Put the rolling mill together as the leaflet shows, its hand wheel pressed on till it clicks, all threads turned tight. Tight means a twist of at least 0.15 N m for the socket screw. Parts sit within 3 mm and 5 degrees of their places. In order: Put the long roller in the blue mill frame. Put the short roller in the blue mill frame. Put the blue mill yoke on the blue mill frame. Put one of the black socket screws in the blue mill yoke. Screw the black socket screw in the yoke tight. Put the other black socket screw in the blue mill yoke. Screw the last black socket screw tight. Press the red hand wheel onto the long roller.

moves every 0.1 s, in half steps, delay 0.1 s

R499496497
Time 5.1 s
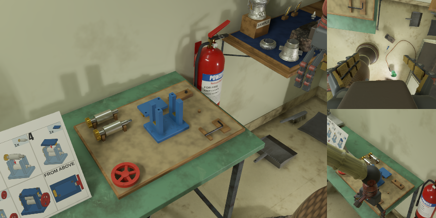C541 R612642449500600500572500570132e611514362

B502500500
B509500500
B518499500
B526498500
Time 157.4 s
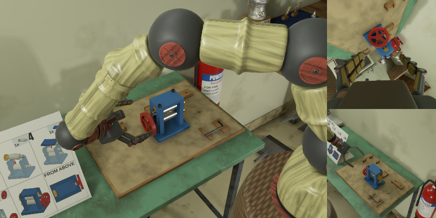C541 R475675442555545570454447571114e507567377

done
